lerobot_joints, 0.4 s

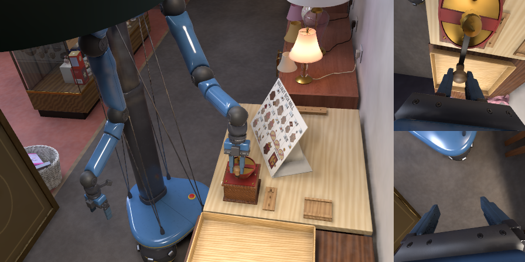R joints 77 -10 71 0 -62 0, 132 -448 702, 0 0 -100, 98 22 0, 94. L joints -22 45 50 11 -81 -38, 672 -71 1021, 15 -26 -95, 87 50 0, 29. Torso joints 807. Base. Camera 1433 -910 2111, -60 52 -61, 71 70 -10
{"right_j1.pos": 77.5, "right_j2.pos": -9.7, "right_j3.pos": 71.4, "right_j4.pos": 0.0, "right_j5.pos": -61.5, "right_j6.pos": -0.2, "right_grip.pos": 100, "left_j1.pos": -22.2, "left_j2.pos": 45.1, "left_j3.pos": 50.3, "left_j4.pos": 10.7, "left_j5.pos": -81.3, "left_j6.pos": -38.2, "left_grip.pos": 31, "t1.pos": 807.0, "forward.pos": 0.0, "left.pos": 0.0, "turn_left.pos": 0.0}

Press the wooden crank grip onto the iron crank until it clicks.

{"right_j1.pos": 77.5, "right_j2.pos": -9.6, "right_j3.pos": 71.3, "right_j4.pos": 0.0, "right_j5.pos": -61.5, "right_j6.pos": -0.2, "right_grip.pos": 100, "left_j1.pos": -22.5, "left_j2.pos": 45.6, "left_j3.pos": 49.2, "left_j4.pos": 10.0, "left_j5.pos": -81.2, "left_j6.pos": -38.1, "left_grip.pos": 47, "t1.pos": 807.0, "forward.pos": 0.2, "left.pos": 0.1, "turn_left.pos": 0.0}
